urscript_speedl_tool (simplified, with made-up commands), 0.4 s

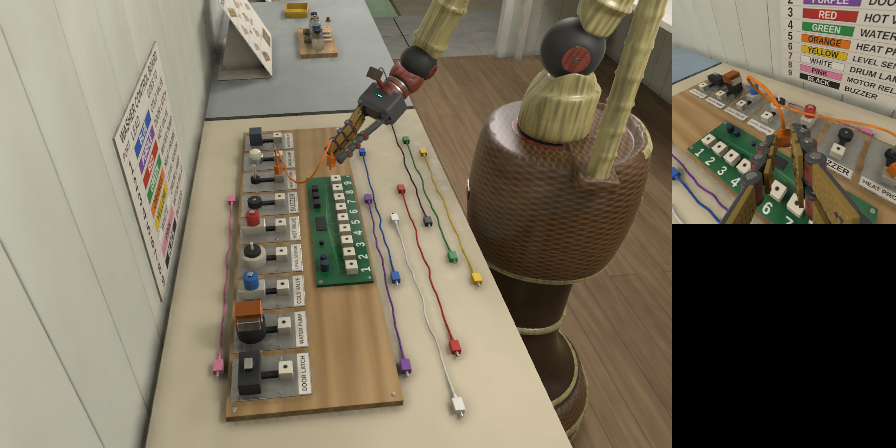R -2 633 1060, -66 49 -57, -66 -1 75, 16. Base. Camera 807, -1 62 79, 100 1 0

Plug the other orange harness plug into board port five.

speedl(in_tool([-0.110, -0.116, 0.078, -0.34, -0.22, 0.24]), a=5)
rq_move(255)
set_base([0.000, 0.000, 0.000])
